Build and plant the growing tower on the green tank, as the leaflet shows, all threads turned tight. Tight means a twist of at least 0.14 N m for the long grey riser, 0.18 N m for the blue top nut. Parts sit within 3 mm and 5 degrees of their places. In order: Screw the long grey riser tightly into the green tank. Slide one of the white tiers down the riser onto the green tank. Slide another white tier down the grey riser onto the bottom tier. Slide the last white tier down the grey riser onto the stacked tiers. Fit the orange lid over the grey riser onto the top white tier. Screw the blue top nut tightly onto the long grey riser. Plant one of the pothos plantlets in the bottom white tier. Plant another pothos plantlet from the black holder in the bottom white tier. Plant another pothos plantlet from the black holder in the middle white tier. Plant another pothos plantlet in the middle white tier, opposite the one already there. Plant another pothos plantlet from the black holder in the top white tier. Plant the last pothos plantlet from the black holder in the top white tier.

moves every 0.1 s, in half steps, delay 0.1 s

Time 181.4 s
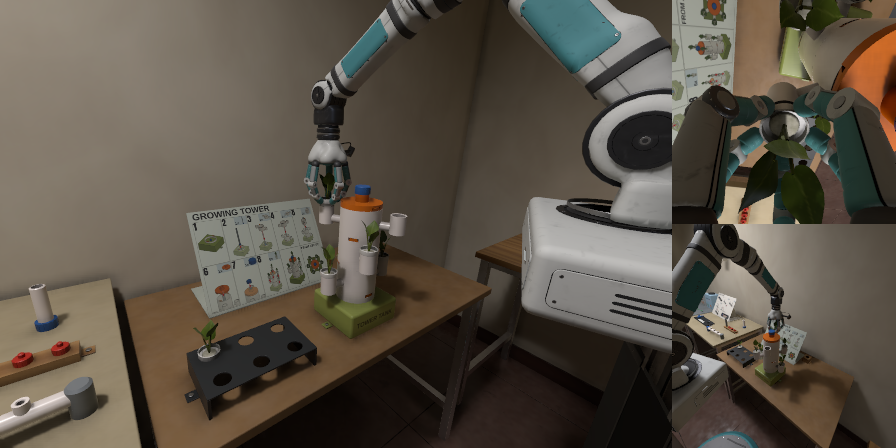C518 R497546450502600499494499400039t500473647i526491647m516522647r484522647l474491646e561432391

Rr500501500
Rm501501500r500501500
Rt500499500i501500500r499501500l499500500
Rt500497500i503499500m502502500r498502500l497499500
Rt500495499i505498499m503503499r497504499l495498499
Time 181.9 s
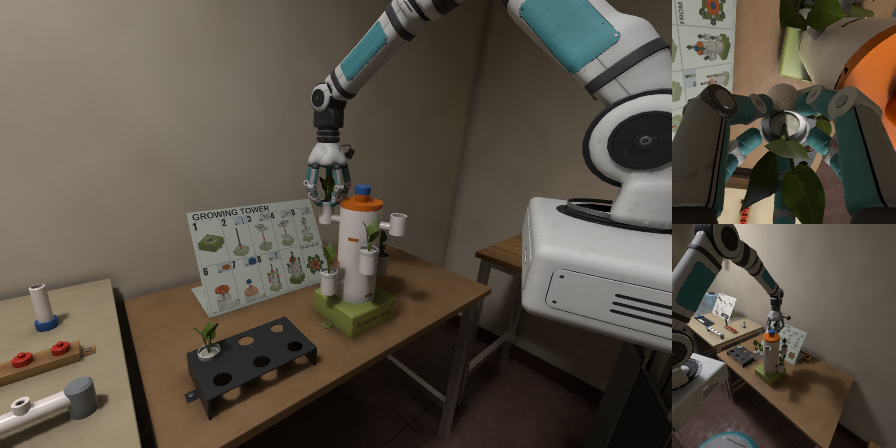C518 R497547450502600499494499400043t500471647i528491647m517524647r483524647l472491647e560433392

Rt500496500i504499500l496498500
Rt500498500m501502500r498502500l498499500
Rt500498500m501501500r499502500l499499500
R502494500i501500500m501501500r499501500l499500500
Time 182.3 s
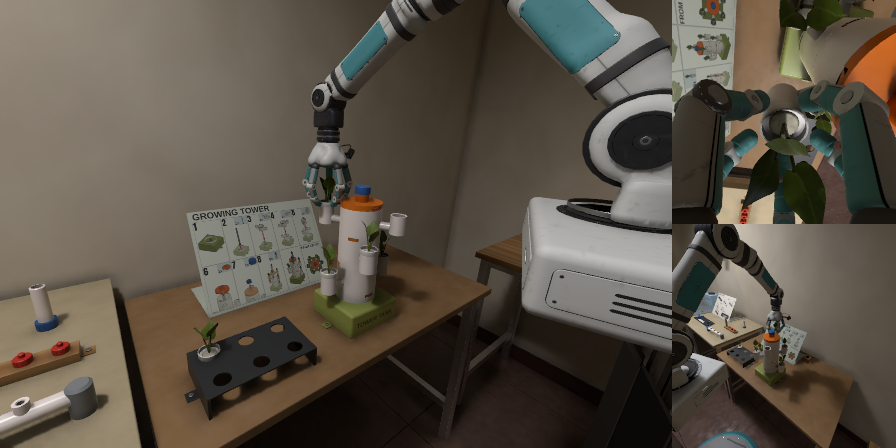C518 R497547450502600499494499400051t500467647i532490647m520527646r480527646l468490646e560433391

R502486500m501501500r499501500
R502472500t500496500i504499499m502503500r498503500l496499500
R500456500t500497500
R500432502i503499500
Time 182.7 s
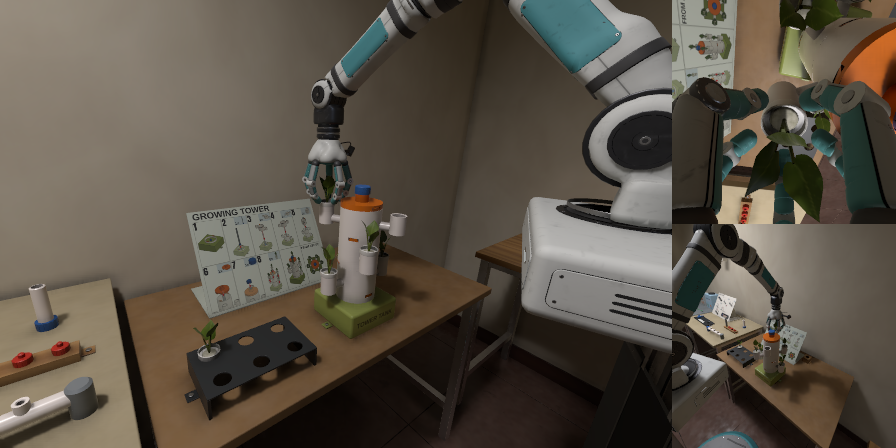C518 R497545450502600499494499400054t500465646i533490647m521528646r480528646l467489646e561432391

R498414502r499501500
R496426498
R489448491502498502500
R471462473504496504500
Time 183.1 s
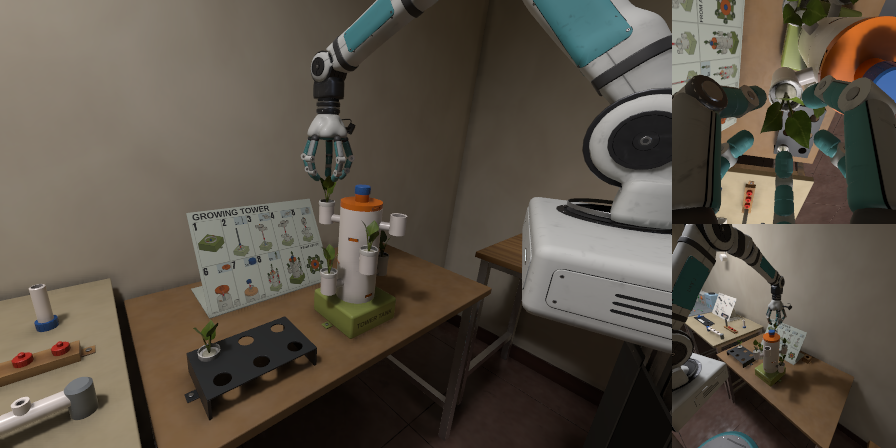C518 R496529450502600499494499400059t500462647i536488647m522530647r478531647l464488646e564428387

R449468450505498507500
R431484426507502511500
R423502413507506513500
R427528410505508511500
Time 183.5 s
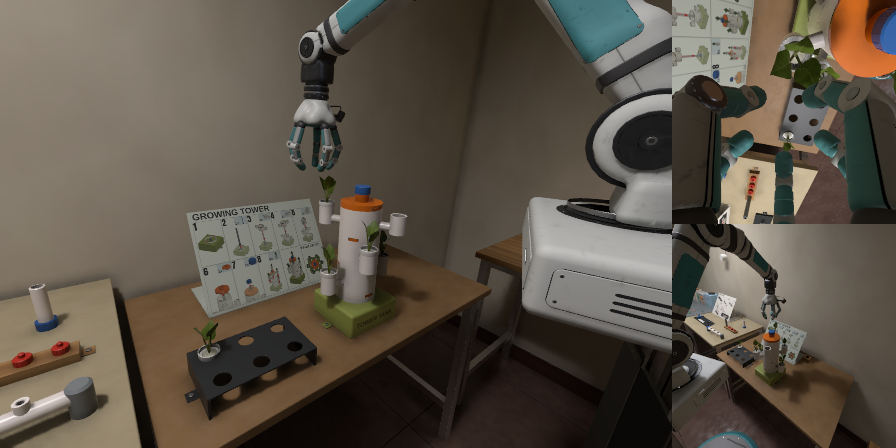C518 R485523441497600503495503400059t500462647i536488647m522530647r478531647l464488646e564426381

R433552412501508508500
R440570419498508504500
R446578424496508500500
R451586428494506497500
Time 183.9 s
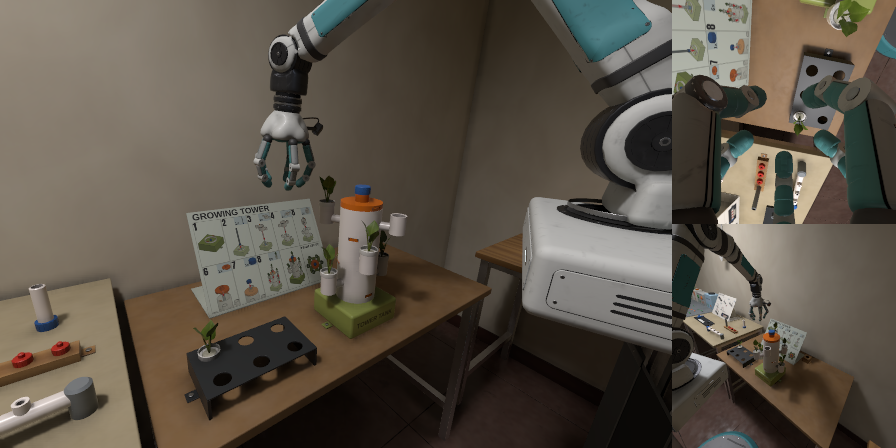C518 R471531424492600505489504401059t500462647i536488647m522530647r478531647l464488646e557428376

R453588431494506495500
R453590433496506496500
R453590433497506494500
R455592433497508494500
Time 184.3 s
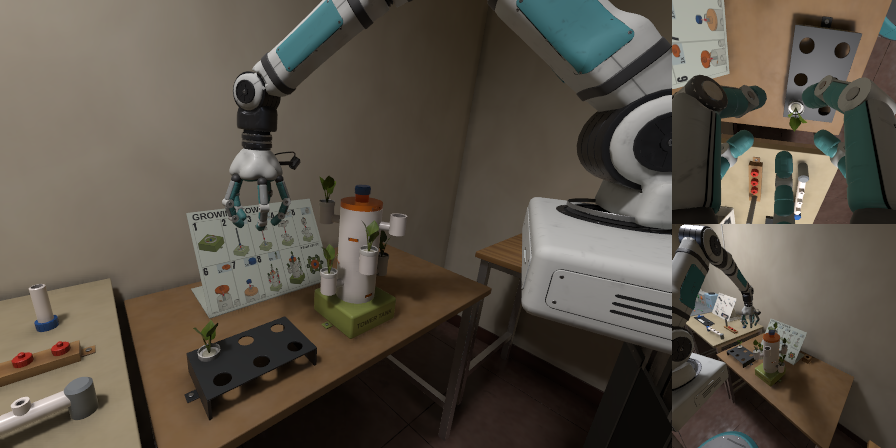C518 R458553406496600502484502401059t500462647i536488647m522530647r478531647l464488646e543438374

R455592435496508496500
R455592435498506500500
R454590437498504500500
R458582443
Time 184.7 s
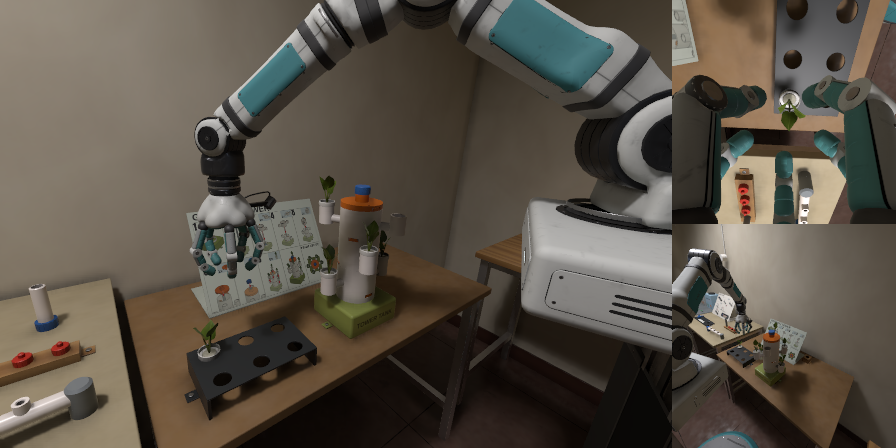C518 R447573392500600500479501402059t500462647i536488647m522530647r478531647l464488646e530453371

R465570454500500502500
R481550472
R493530487
R500512498
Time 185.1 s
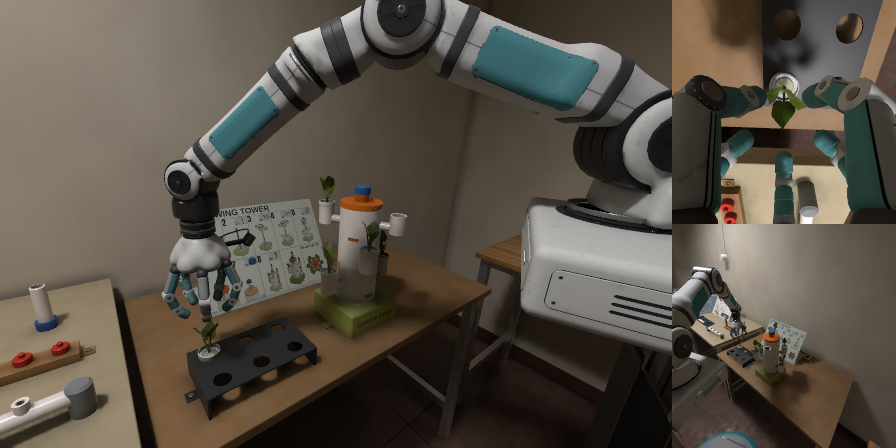C518 R440588382501600500478500402059t500462647i536488647m522530647r478531647l464488646e522467367

hold
hold
hold
R502514502
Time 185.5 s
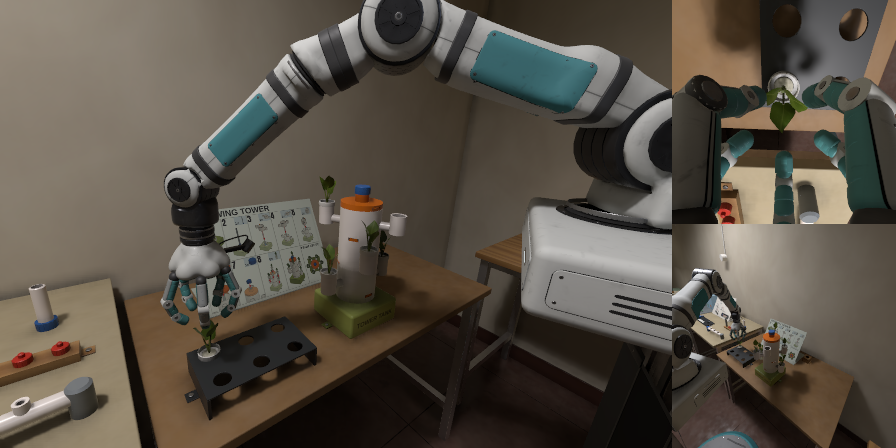C518 R439591381500600500478500402059t500462647i536488647m522530647r478531647l464488646e521468367

R502534502500498502500
R504556502
R504568502t500502500i498500500m499499500r501499500l501500500
R502570500t500504500i496501500m498497500r503496500l504501500
